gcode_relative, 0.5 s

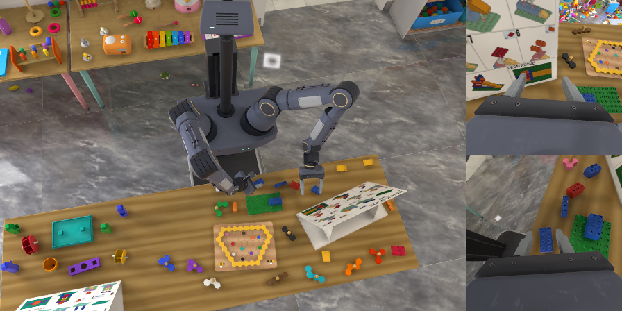R 311 101 822, -26 68 -68, 93 36 0, 48. L 436 329 907, 76 -7 -65, -8 -100 0, 74. Base. Camera 919 -174 2579, -40 10 -91, 18 98 2

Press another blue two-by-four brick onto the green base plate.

T1 G91 G1 X0.3 Y5.8 Z-33.5
